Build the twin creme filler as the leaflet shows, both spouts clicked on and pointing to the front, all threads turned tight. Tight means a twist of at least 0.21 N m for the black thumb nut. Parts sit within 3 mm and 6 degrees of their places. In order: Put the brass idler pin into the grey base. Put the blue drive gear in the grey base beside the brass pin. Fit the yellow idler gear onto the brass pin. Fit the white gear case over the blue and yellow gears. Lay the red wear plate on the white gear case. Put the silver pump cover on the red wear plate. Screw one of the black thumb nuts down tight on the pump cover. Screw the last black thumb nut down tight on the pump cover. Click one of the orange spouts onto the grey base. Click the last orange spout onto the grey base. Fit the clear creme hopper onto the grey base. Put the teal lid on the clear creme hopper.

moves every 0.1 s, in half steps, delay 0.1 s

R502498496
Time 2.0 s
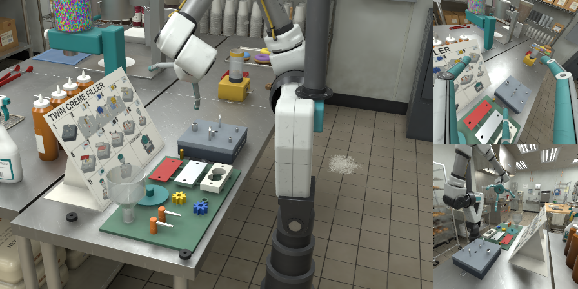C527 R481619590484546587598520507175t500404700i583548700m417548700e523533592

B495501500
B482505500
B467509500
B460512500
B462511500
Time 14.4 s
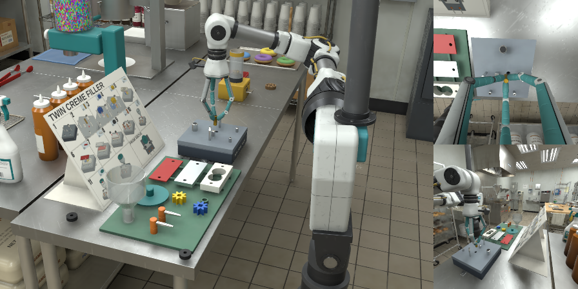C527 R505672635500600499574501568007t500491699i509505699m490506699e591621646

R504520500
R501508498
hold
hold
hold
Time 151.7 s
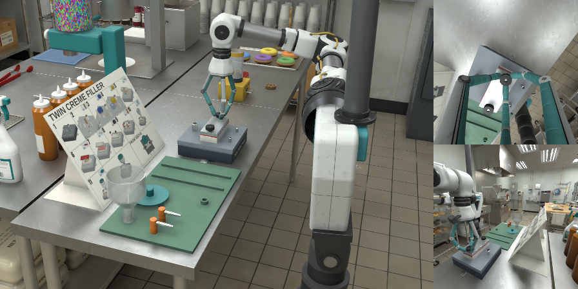C527 R508672644500600500584500446024t500482699i516509699m484509699e595616645

R500496496500658500500
R502496496500658500500
R502496496500658500500
R500496496500650500500
R500496496500608500500
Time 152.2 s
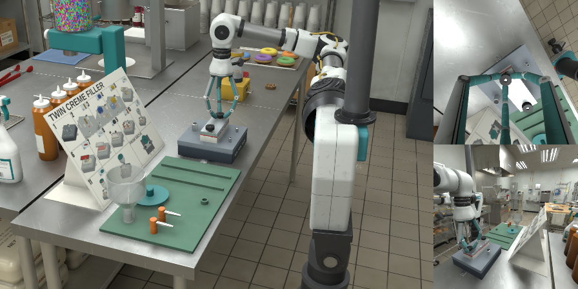C527 R508672644500600500489500401024t500482699i516509699m483508699e595616645

R500496496500560500500
Rt500515495i483491493m518488493
Rt500513496i485492495m516490495
Rt500515495i483491493m518489493
Rt500517494i480490492m520487492
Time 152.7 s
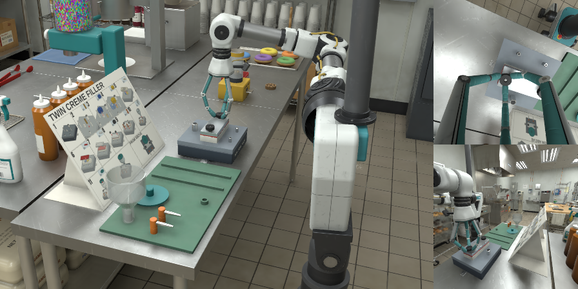C527 R508672644500600500454500411024t500482699i516509699m484508700e595616645

R502496496500526500500t500519494i478489492m522486491
R502496496500574500500
R502496496500618500500
R500496496500644500500t500515495i482490493m519487493
R500496496500626500500t500508498i491495497m510494497
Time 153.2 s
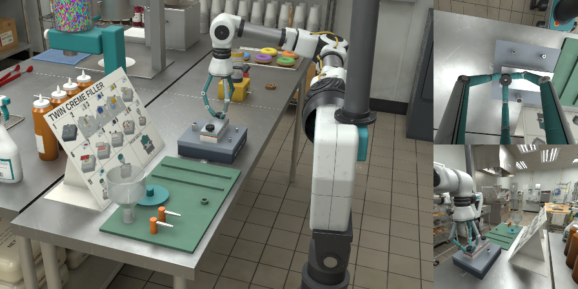C527 R508672644500600500422500437023t500482699i515509699m484508700e596616645

R500496496500584500500t500501500i500499500m501500500
Rt500499500i501501500m499500500
Rt500499500i501501500m499500500
Rt500499500i501502500m499501500
Rt500498500i502502500m498501500
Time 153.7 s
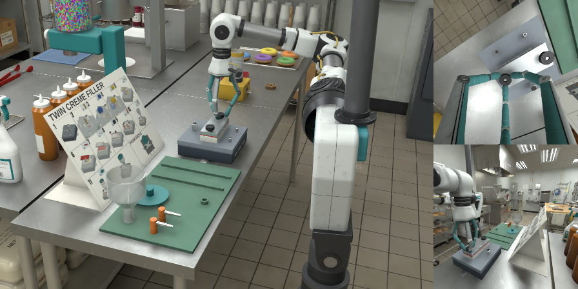C527 R508672644500600500402500480028t500479700i517510699m482509700e595615645

Rt500497499i503502499m497502499
Rt500497499
Rt500498500i502501500
Rm499501500
R501498498500474500500i501500501
